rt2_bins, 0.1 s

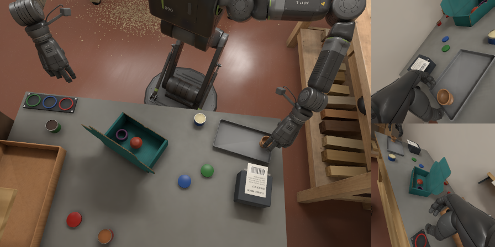R 488 -232 218, 0 0 -100, 56 83 0, 26, tips 15 26 124, 23 67 125, 6 68 125, -10 40 66, -21 39 60. L 322 541 83, 0 0 -100, -98 19 0, 62, tips 15 -8 125, 24 -85 126, 6 -85 126, -10 -40 66, -22 -39 59. Base. Camera 776 341 1009, -36 -13 -92, -44 89 4

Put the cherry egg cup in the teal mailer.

0 128 128 128 128 128 128 185 128 128 128 128 128 128 128 128 128 128 128 128 128 128 128 128 127 126 128 128 128 89 128 128 128 128 128 128 128 128 128 128 128 128 128 128 128 128 128 128
